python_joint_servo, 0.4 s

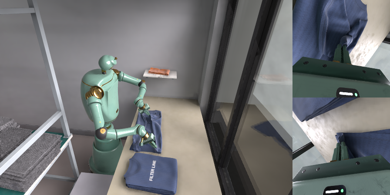R joints 39 48 -53 95 46 -61 -23, 568 -305 850, 62 3 -78, -78 9 -62, 3. L joints 74 20 -101 107 85 -126 74, 442 116 883, 41 35 -84, 77 36 53, 3. Torso joints 361. Base. Camera 676 -1376 1877, -15 87 -47, 98 17 1
right.servo_j([0.684, 0.845, -0.917, 1.651, 0.810, -1.071, -0.399])
right.gripper.move(0.003)
left.servo_j([1.298, 0.357, -1.768, 1.873, 1.486, -2.207, 1.288])
left.gripper.move(0.003)
torso.move(0.361)
base.move(0.000, 0.000, 0.000)

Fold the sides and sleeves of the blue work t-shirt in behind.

right.servo_j([0.679, 0.846, -0.917, 1.653, 0.798, -1.068, -0.395])
right.gripper.move(0.006)
left.servo_j([1.295, 0.351, -1.775, 1.873, 1.484, -2.214, 1.312])
left.gripper.move(0.006)
